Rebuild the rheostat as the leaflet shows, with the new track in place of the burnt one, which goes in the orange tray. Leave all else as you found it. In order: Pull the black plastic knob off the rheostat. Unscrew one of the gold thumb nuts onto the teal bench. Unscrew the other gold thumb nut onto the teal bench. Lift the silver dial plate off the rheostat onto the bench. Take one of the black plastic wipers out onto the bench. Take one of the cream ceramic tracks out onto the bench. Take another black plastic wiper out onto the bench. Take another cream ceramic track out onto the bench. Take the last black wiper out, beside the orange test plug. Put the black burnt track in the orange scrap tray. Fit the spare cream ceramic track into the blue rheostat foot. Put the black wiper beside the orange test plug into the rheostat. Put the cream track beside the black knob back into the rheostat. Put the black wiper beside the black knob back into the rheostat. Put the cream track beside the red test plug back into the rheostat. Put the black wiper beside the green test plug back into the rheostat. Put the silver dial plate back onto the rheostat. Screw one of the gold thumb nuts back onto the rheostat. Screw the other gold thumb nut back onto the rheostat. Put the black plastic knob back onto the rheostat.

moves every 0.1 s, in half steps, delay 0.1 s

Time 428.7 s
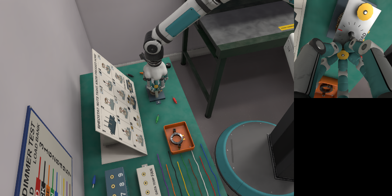C552 R498700420500600500594500466018t500483647i516495648m510514647r490513647l484495648e577574411

R501500502500582500500t500506496i489504493m494492494r506492494l511503493
R504498502500600500500t500509494i484506491m490488491r509487491l516505491
R504498502500602500500t500510494i484505491m490488491r509487491
R503498500500602500500
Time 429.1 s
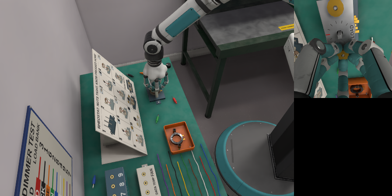C552 R498701420500600500558500418015t500485646i514495646m510512646r491512646l485495646e577574411

R503496500500602500500t500509495m490489492
R503496500500602500500
R501496502500604500500
R501496502500604500500
